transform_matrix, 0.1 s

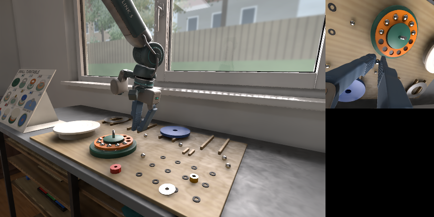R 529 -155 71, 5 18 -98, 25 95 19, 11. Camera 14 -411 251, 94 30 -19, 31 -95 3
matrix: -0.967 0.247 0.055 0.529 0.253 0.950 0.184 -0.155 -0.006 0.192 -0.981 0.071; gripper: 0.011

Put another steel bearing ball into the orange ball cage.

matrix: -0.967 0.250 0.041 0.508 0.253 0.957 0.143 -0.105 -0.004 0.149 -0.989 0.088; gripper: 0.009
